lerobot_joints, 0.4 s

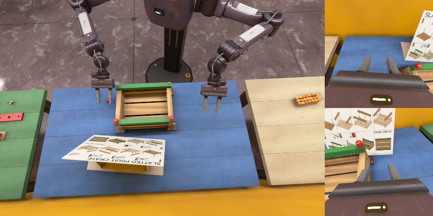R joints 80 49 -89 95 -27 -24 -83, 696 -138 138, 78 30 -55, 35 -94 0, 52. L joints 110 83 -103 118 -55 -36 -50, 579 403 225, 78 24 -57, 29 -96 0, 46. Torso joints 703. Base. Camera 910 290 975, -32 -13 -94, -36 93 -1
{"right_j1.pos": 79.5, "right_j2.pos": 49.4, "right_j3.pos": -88.5, "right_j4.pos": 95.1, "right_j5.pos": -26.9, "right_j6.pos": -24.5, "right_j7.pos": -82.5, "right_grip.pos": 47, "left_j1.pos": 110.1, "left_j2.pos": 83.0, "left_j3.pos": -103.2, "left_j4.pos": 117.7, "left_j5.pos": -55.3, "left_j6.pos": -35.7, "left_j7.pos": -50.5, "left_grip.pos": 42, "t1.pos": 703.3, "forward.pos": 0.0, "left.pos": 0.0, "turn_left.pos": 0.0}

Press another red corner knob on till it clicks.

{"right_j1.pos": 75.2, "right_j2.pos": 63.5, "right_j3.pos": -90.4, "right_j4.pos": 107.5, "right_j5.pos": -21.7, "right_j6.pos": -30.8, "right_j7.pos": -81.5, "right_grip.pos": 47, "left_j1.pos": 110.0, "left_j2.pos": 83.0, "left_j3.pos": -103.3, "left_j4.pos": 117.6, "left_j5.pos": -55.1, "left_j6.pos": -35.7, "left_j7.pos": -50.5, "left_grip.pos": 42, "t1.pos": 703.7, "forward.pos": 0.1, "left.pos": 0.0, "turn_left.pos": 0.0}
